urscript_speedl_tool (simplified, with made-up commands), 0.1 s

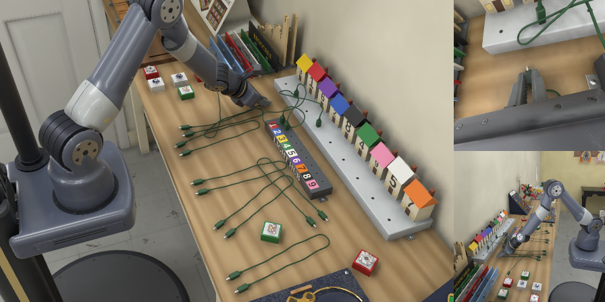R 115 983 1233, 65 67 34, 47 0 -88, 11. Base. Camera 1848, 0 70 72, 100 0 0

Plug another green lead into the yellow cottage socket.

speedl(in_tool([0.059, -0.007, -0.051, 0.03, 0.01, 0.14]), a=5)
rq_move(255)
set_base([0.000, 0.000, 0.00])
